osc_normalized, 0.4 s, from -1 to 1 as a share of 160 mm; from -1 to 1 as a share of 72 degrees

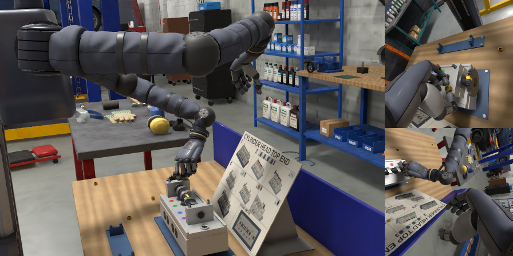R 640 -51 1234, 37 12 -92, -38 92 -4, 44, tips 15 17 124, 21 76 126, 4 76 125, -12 77 122, -27 78 110. L 473 111 926, 0 0 -100, 82 57 0, 8, tips 18 -30 107, 18 -63 109, 7 -44 65, -10 -41 57, -22 -41 51. Base. Camera 53 -1274 1452, 30 92 -23, 95 -32 -5

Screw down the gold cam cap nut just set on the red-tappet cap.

[0.000, 0.000, 0.000, 0.000, 0.000, 0.000, 0.08, 0.000, 0.000, 0.000, 0.000, 0.000, 0.000, 0.000, 0.000, 0.000, 0.000, 0.000, 0.000, 0.000, 0.000, 0.000, 0.007, 0.006, -0.002, 0.000, -0.001, 0.467, 0.84, 0.000, 0.000, 0.000, 0.000, 0.000, 0.000, 0.000, 0.002, 0.032, 0.001, 0.001, 0.018, 0.002, -0.001, 0.027, 0.000, 0.000, 0.000]
